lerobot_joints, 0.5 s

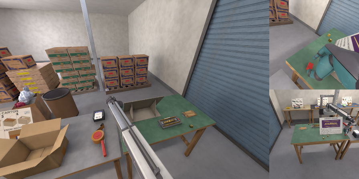R joints -14 87 294 -38 -75 100, 893 102 49, 25 7 -97, 27 -96 0, 20, tips 15 21 122, 15 74 123, 6 37 87, -9 31 78, -18 32 70. Torso joints 582. Base. Camera 42 147 786, 83 -23 -51, -27 -96 0
{"j1.pos": -14.3, "j2.pos": 86.8, "j3.pos": 294.4, "j4.pos": -38.2, "j5.pos": -74.6, "j6.pos": 100.2, "grip.pos": 21, "thumb_x.pos": 15.2, "thumb_y.pos": 20.6, "thumb_z.pos": 122.2, "index_x.pos": 15.4, "index_y.pos": 74.4, "index_z.pos": 123.3, "middle_x.pos": 6.2, "middle_y.pos": 36.7, "middle_z.pos": 86.8, "ring_x.pos": -8.8, "ring_y.pos": 31.4, "ring_z.pos": 77.7, "little_x.pos": -18.3, "little_y.pos": 31.8, "little_z.pos": 70.0, "t1.pos": 581.9, "forward.pos": 0.0, "left.pos": 0.0, "turn_left.pos": 0.0}

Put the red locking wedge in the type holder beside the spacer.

{"j1.pos": -13.9, "j2.pos": 85.2, "j3.pos": 294.4, "j4.pos": -38.3, "j5.pos": -72.1, "j6.pos": 99.7, "grip.pos": 21, "thumb_x.pos": 15.1, "thumb_y.pos": 20.3, "thumb_z.pos": 122.7, "index_x.pos": 14.9, "index_y.pos": 74.2, "index_z.pos": 122.8, "middle_x.pos": 6.5, "middle_y.pos": 36.9, "middle_z.pos": 86.5, "ring_x.pos": -8.9, "ring_y.pos": 31.3, "ring_z.pos": 77.3, "little_x.pos": -17.4, "little_y.pos": 32.0, "little_z.pos": 70.3, "t1.pos": 581.9, "forward.pos": 0.2, "left.pos": 0.2, "turn_left.pos": 0.0}
